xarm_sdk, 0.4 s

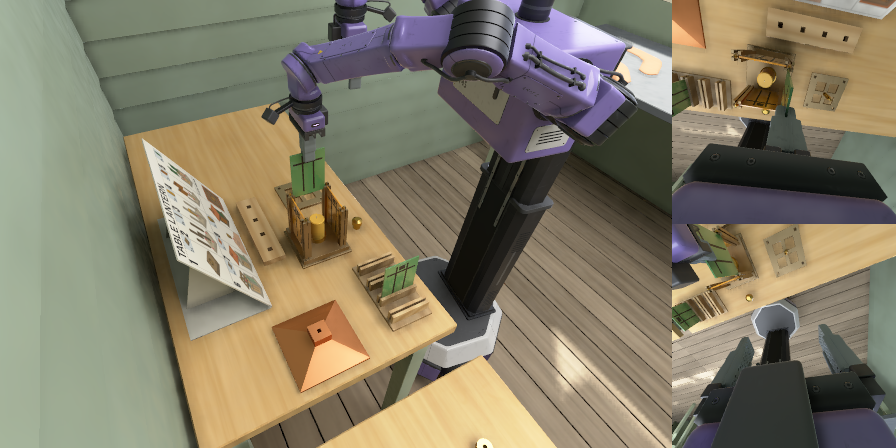R 395 -155 389, 0 0 -100, 0 -100 0, 94. L 529 -36 261, 0 0 -100, 14 -99 0, 2. Base. Camera 708 697 806, -23 -66 -72, -95 31 2
right.set_servo_cartesian([395.0, -155.2, 389.1, -180.0, 0.0, -0.1])
right.set_gripper_position(850)
left.set_servo_cartesian([528.8, -36.0, 261.0, 179.9, 0.2, 8.0])
left.set_gripper_position(18)
base.move(0.0, 0.0, 0.0)

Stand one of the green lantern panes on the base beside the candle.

right.set_servo_cartesian([394.9, -154.9, 389.1, -180.0, 0.0, -0.1])
left.set_servo_cartesian([528.4, -35.8, 242.9, 180.3, -0.2, 8.0])
left.set_gripper_position(0)
base.move(-0.2, 0.0, 0.0)
